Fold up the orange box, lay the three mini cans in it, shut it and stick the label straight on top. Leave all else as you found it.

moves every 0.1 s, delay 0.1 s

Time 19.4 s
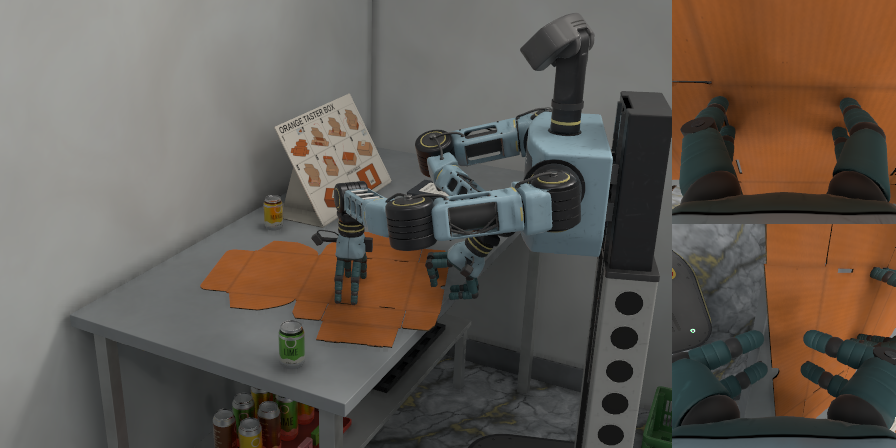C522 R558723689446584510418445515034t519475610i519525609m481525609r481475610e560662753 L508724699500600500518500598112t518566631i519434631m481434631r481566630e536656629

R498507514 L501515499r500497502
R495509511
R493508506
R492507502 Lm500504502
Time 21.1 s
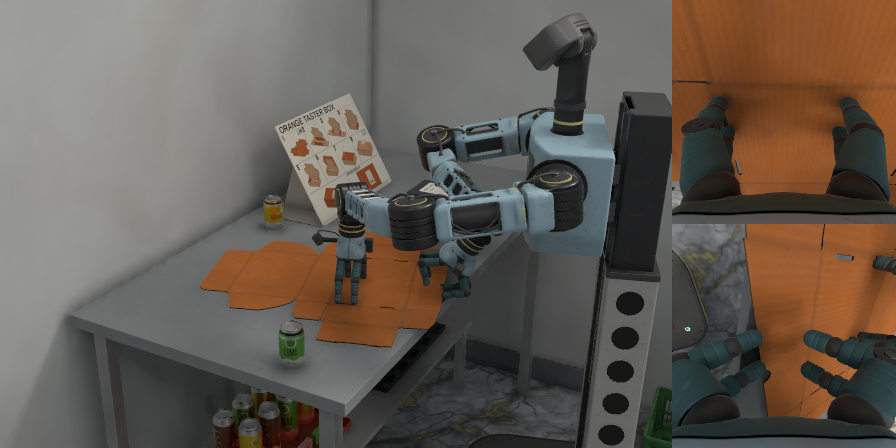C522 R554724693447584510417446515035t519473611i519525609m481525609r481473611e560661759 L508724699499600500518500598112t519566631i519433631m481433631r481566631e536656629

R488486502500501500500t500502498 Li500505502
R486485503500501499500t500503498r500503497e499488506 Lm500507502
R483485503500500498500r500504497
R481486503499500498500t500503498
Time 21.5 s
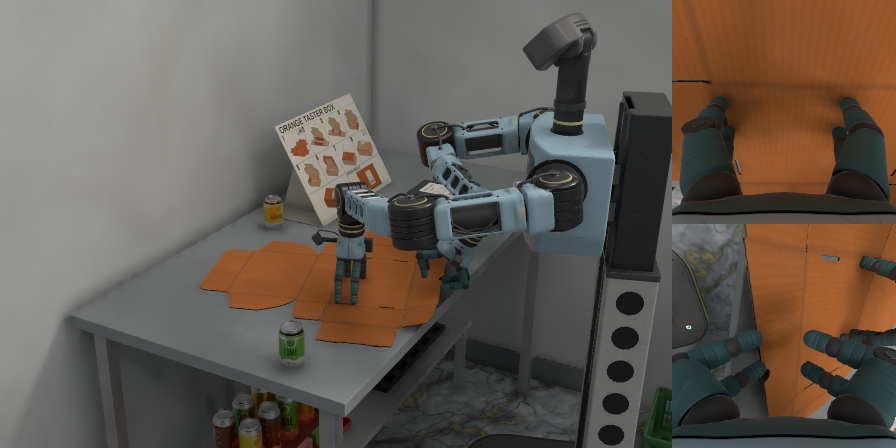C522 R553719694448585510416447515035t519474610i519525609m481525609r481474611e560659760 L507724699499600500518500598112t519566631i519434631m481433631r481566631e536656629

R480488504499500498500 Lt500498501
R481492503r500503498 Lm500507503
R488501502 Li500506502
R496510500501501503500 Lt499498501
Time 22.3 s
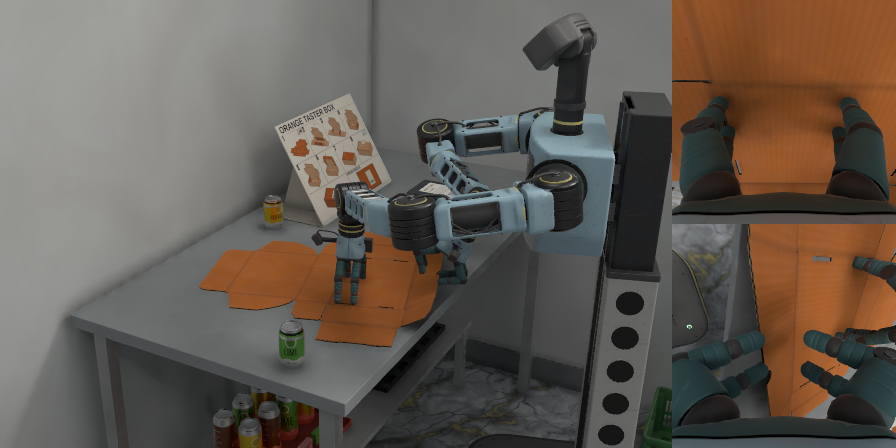C522 R552717694448585510416447515033t519476608i519525609m481525609r481476608e560657761 L507724699499600500518500598112t519566631i519434631m481433631r481566631e536656629

R512516497499500497500r500501501
R508524498499500495500r500499501e502511497 Lr500494502
R503523500e502509499
R501514500e501504499 Lm500509503
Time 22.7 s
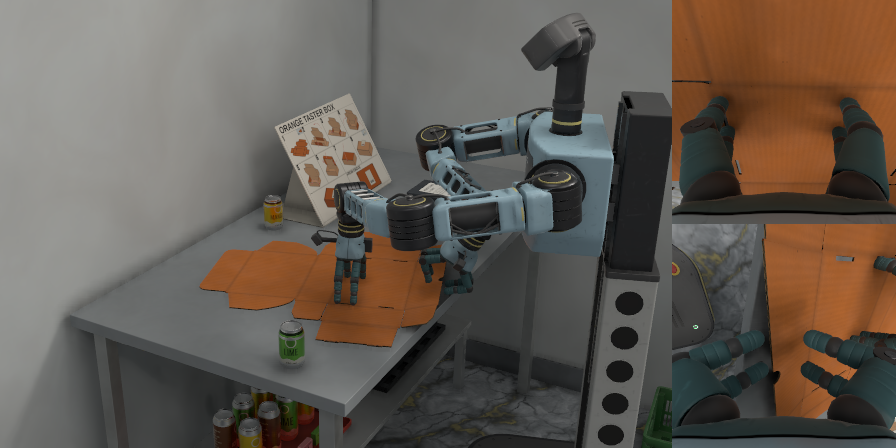C522 R556723693451587510415450516033t519475610i519525609m481525609r481476609e560660759 L507724699499600500518500598112t518566631i519434631m481433631r481566631e536656629

hold
hold
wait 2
R491500502500500499500 L502513499r500494503
R484500504500500498500 L501511499
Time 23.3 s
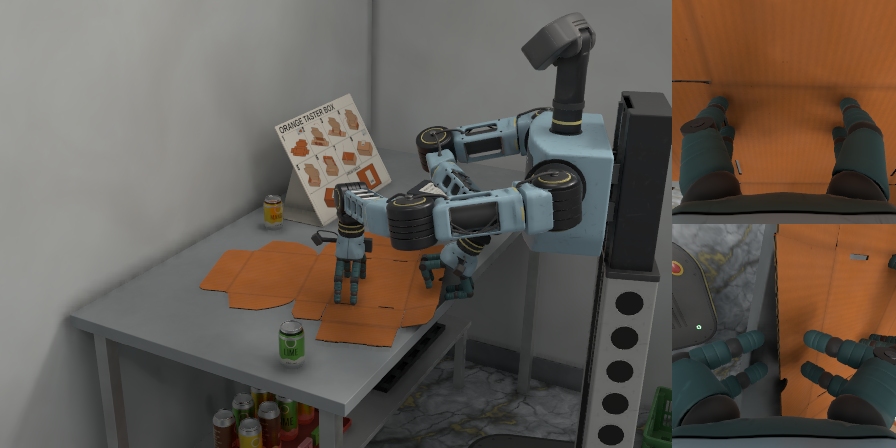C522 R556726693452587509414451516033t519475610i519525609m481525609r481475609e560661759 L507724699499600500518500598112t518566631i519434631m481433631r481566631e536656629

R479500505500500499500 L501510499t500497501m500510504
R480499505500500501500
R485493504500500503500
R490486502501500505500 Lr500493502
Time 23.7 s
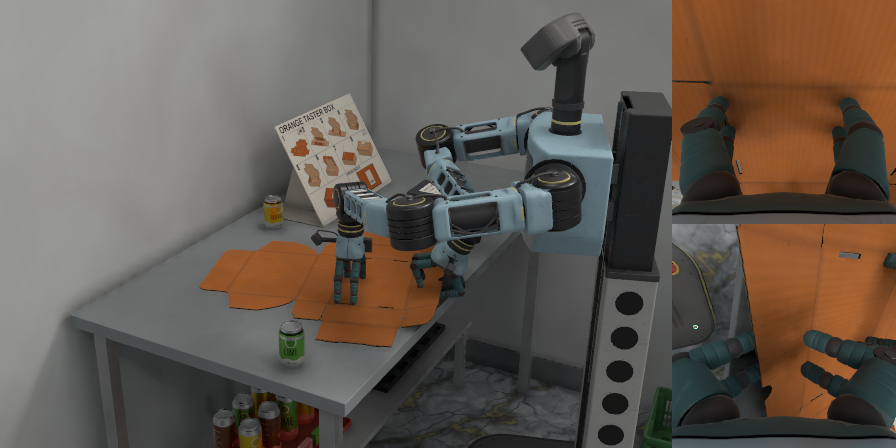C522 R550726694453588509414452516033t519475610i519525609m481525609r481475609e561660762 L507724699499600500518500598112t518566631i519434631m481434631r481567631e536656629

R491480502501500507500
R490478502502500508500
R488478502502500508500e497484499
R487479502502500507500t500501499
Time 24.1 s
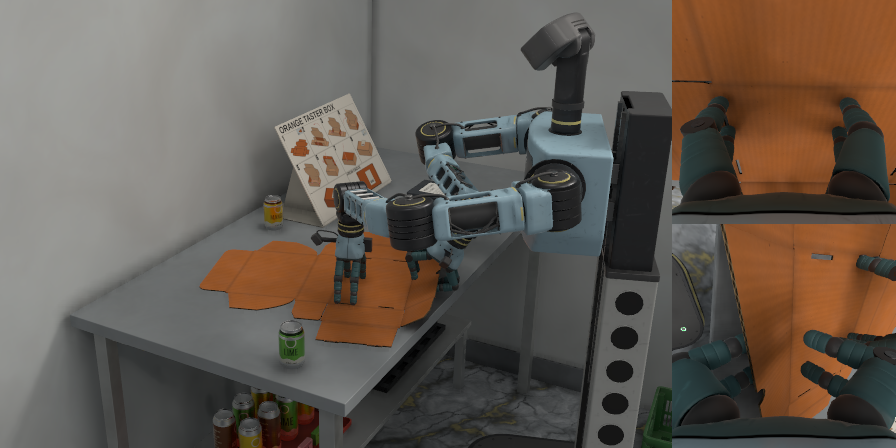C522 R547720695447584510417446516034t519474610i519525609m481525609r481474610e560658762 L507724699500600500518500598112t519566631i519434631m481434631r481566631e536656629

R478481504501500506500
R468483506501500506500t500502498r500502498 Li500505502m500510503
R460491508501500506500
R458500509501500506500
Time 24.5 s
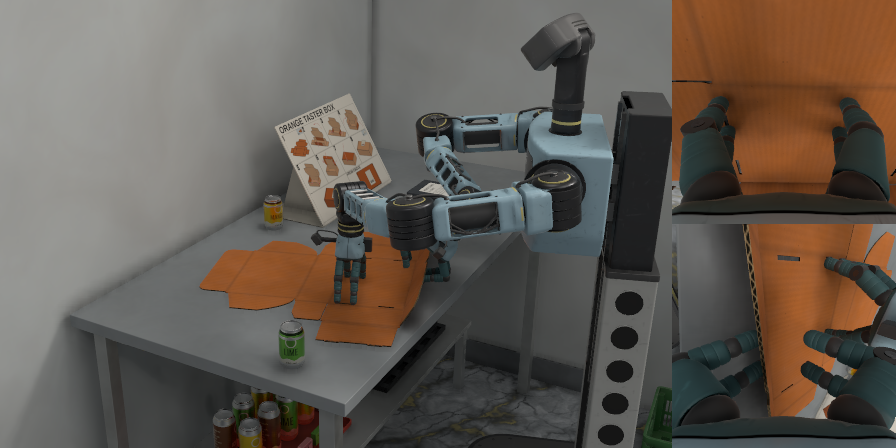C522 R541714696441580512422440514035t519474610i519525609m481525609r481474611e560653763 L507724699500600500518500598112t519566631i519434631m481434631r481566631e536656629

R464507508501500505500r500502498e501497505
R471510506501500504500t500501499r500502498
R480511504501500503500 Lt500497501
R487509503t500500501r500501499
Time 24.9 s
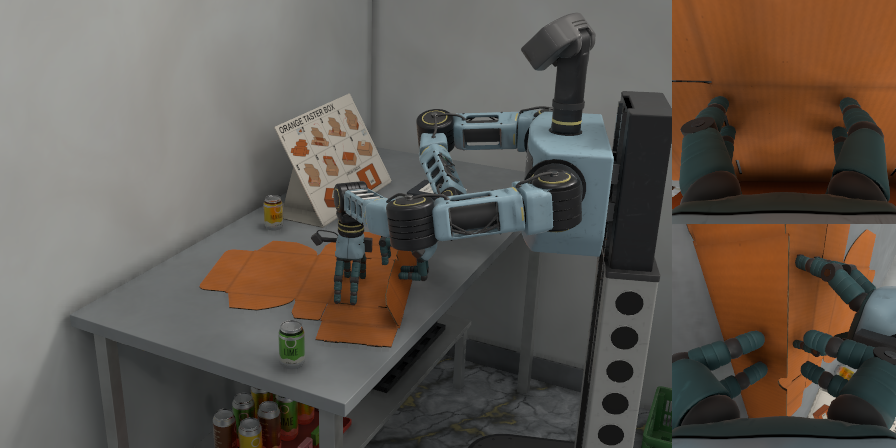C522 R529714698436576513425435514033t519476609i519525609m481525609r481475609e560652764 L507724699499600500518500598112t519566631i519434631m481434631r481566631e536656629

R498501501499500497500t500499501r500500501 Li500504502
R507493499498500492500r500499501 Lr500493503
R514490498497500487500t500499501
R517493497497500485500t500499501r500499501
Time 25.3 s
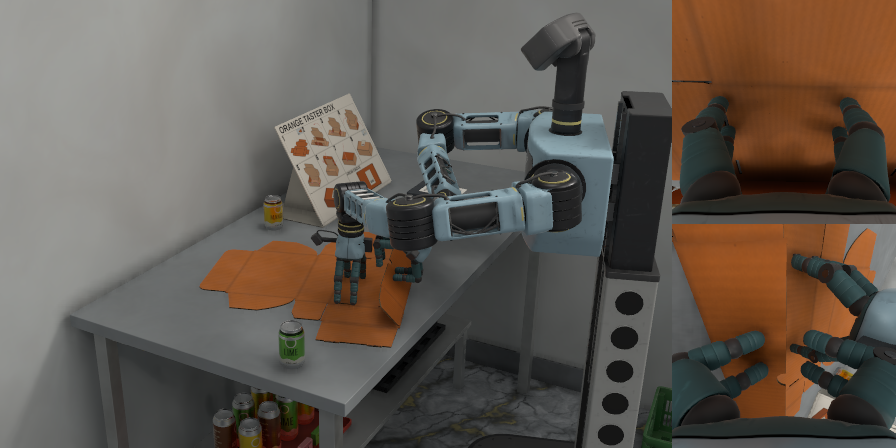C522 R527715698438577512424436514033t519476609i519525609m481525609r481476609e560652765 L507724699499600500518500598112t519566631i519434631m481434631r481566631e536656629

R517497497497500484500t500499501
R515500497497500485500t500499501r500499501
R512502498497500486500
R511503498498500488500
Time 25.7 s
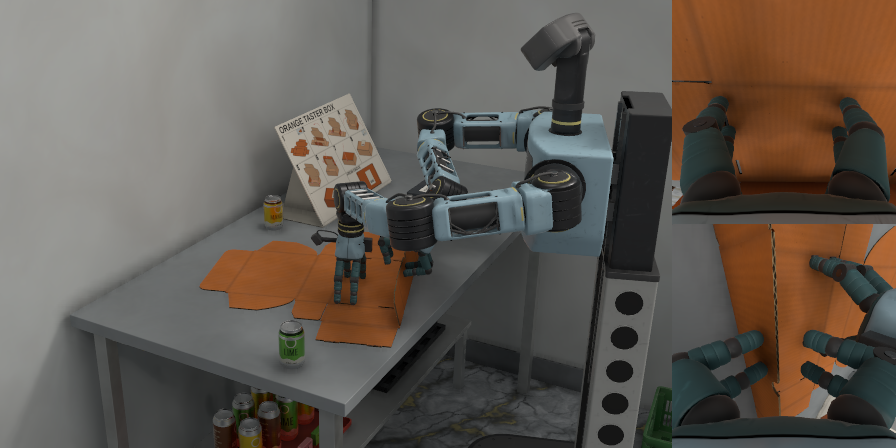C522 R533713697451587509415450516034t519474610i519525609m481525609r481475609e561652767 L507724699499600500518500598112t519566631i519434631m481434631r481566631e536656629

R510504498498500489500t500501500
R510505498498501489500
R509506498498501489500r500500501e501503502
R510506498498500489500e501504502
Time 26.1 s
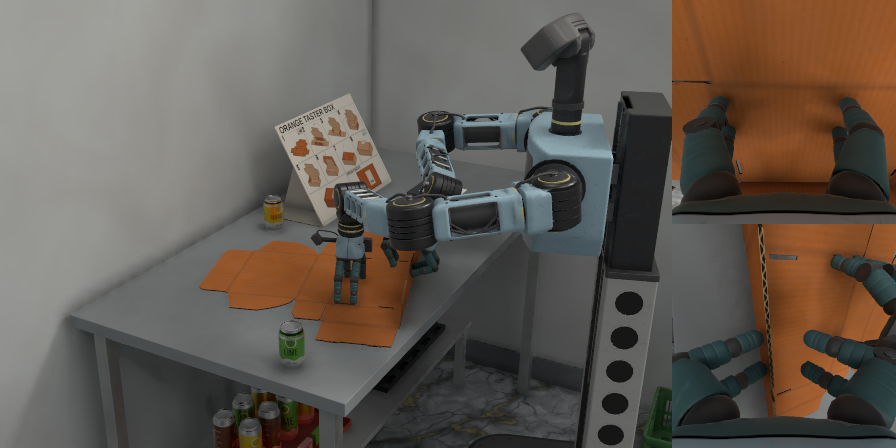C522 R537714697463593507409463517034t519475610i519525609m481525609r481475610e561653768 L507724699499600500518500598112t519566631i519434631m481434631r481566631e536656629

R510509498498500489500t500500499e501505502 Lr500492502
R510510498497500489500r500500499e501506501 Lt500497502
R507508498498500492500r500500499e501505502
hold
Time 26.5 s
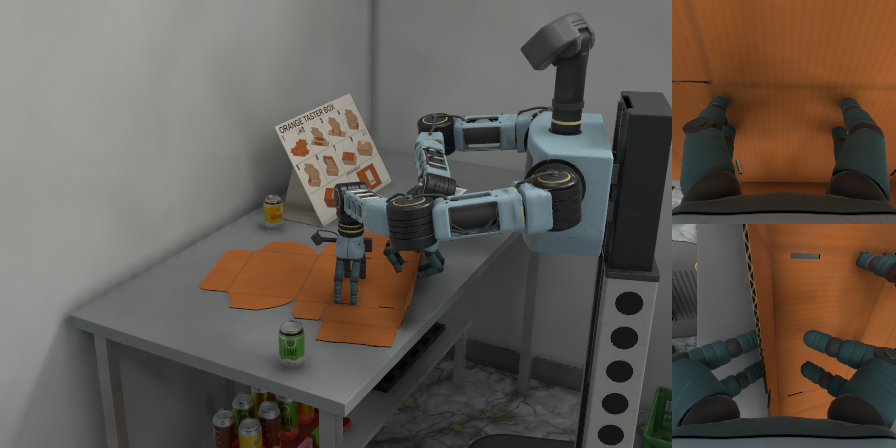C522 R541717696475597505405475518034t519475609i519525609m481525609r481475610e562655769 L507724699499600500518500598112t519566631i519434631m481434631r481566631e536656629

hold
Li500505501
Lt500496501
Lr500493503
R502502511500500498500
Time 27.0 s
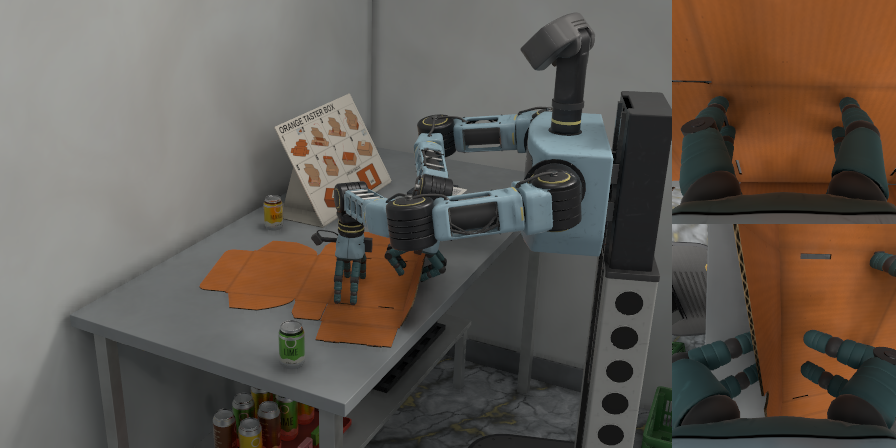C522 R542718696479598504404479518033t519475609i519525609m481525609r481475609e562656769 L507724699499600500518500598112t519566632i519434631m481434631r481566631e536656629

R508505529499500496500 Lt500496501
R513508547499500494500
R516508558499500493500 Lt500496501i500504502
R516507564499500493500
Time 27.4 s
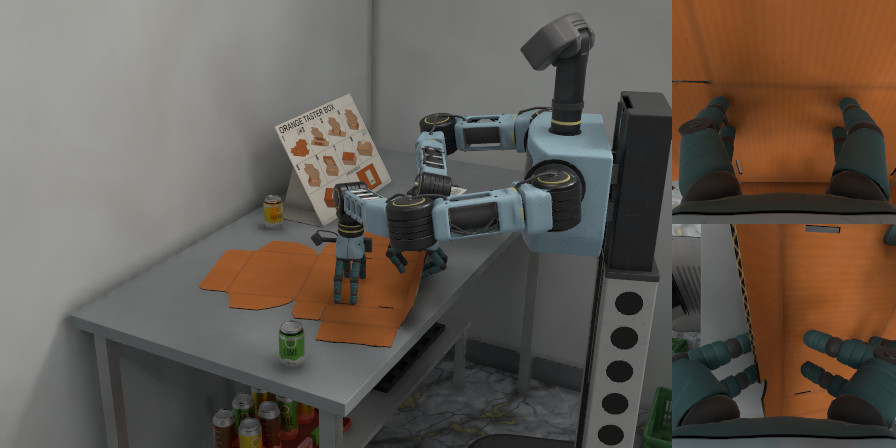C522 R544719703482598503403482518033t519475609i519525609m481525609r481475609e565656776 L507724699499600500518500598112t519566631i519434631m481434631r481566631e536656629

R516504568499501494500e543494559
R516502575e554490561
R517500582e566488560
R517500577501499499500e568490551 Lt500497501
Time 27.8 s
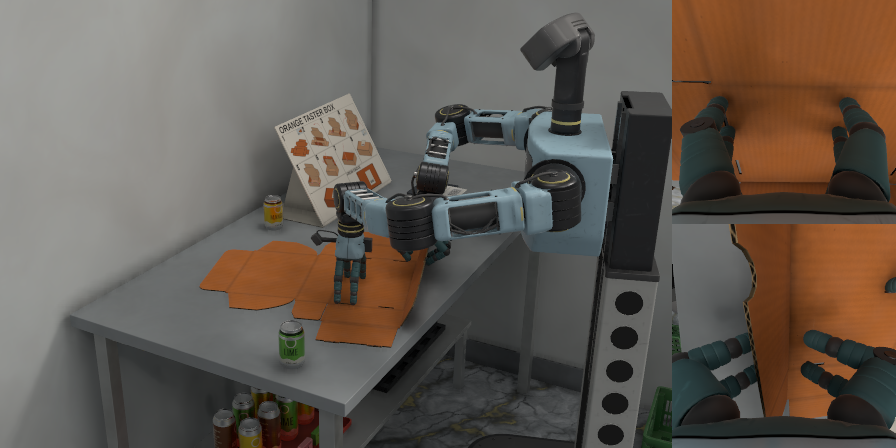C522 R549720725488599502402488519033t519475609i519525609m481525609r481475609e578655796 L507724699500600500518500598112t519566631i519434631m481434631r481566631e536656629

R516501563e560493537
R505498541501493502500e541494521
R489493522502483506500
R475489509501473510500
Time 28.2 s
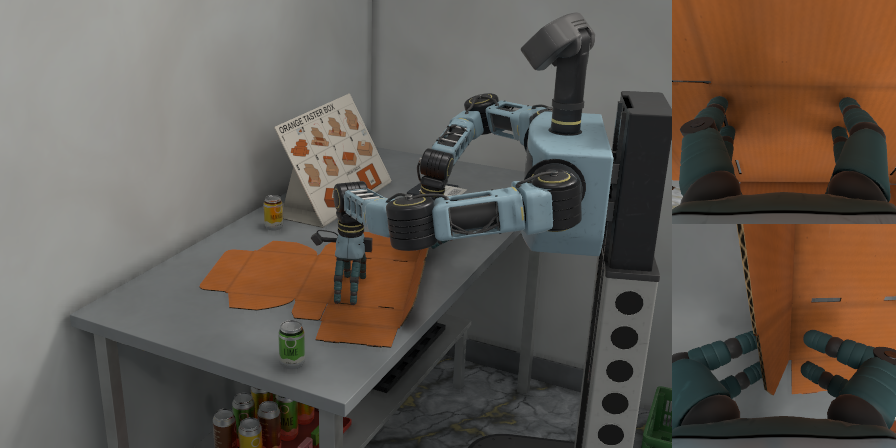C522 R554720748488599501402488517033t519475609i519525609m481525609r481475609e598652811 L507724699500600500518500598112t519566631i519434631m481434631r481566631e536656629

R469488502500466513500
R470489497498462515500
R473491492497459516500 Li500505503
R477494488495458516500 Lt499498502
